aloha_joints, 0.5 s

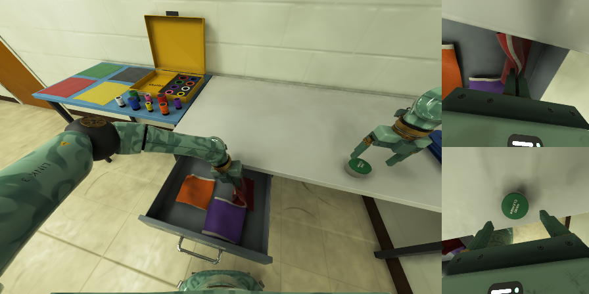R joints 117 74 -118 85 124 -94 53, 477 -519 895, -1 0 -100, -27 -96 0, 98. L joints 90 9 -115 82 114 -48 62, 453 -64 756, -12 -43 -90, -23 -87 44, 4. Torso joints 267. Base. Head 0 49. Camera 174 0 1299, 66 0 -75, 0 -100 0
[1.576, 0.163, -1.999, 1.430, 1.996, -0.834, 1.085, 0.03, 2.035, 1.293, -2.065, 1.483, 2.159, -1.632, 0.919, 0.89, 0.267, 0.000, 0.000, 0.000, 0.000, 0.849]

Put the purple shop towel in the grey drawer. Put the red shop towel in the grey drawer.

[1.512, 0.226, -1.964, 1.417, 2.010, -0.814, 0.971, 0.02, 2.035, 1.293, -2.065, 1.483, 2.158, -1.632, 0.919, 0.89, 0.267, 0.000, 0.000, 0.000, -0.002, 0.849]
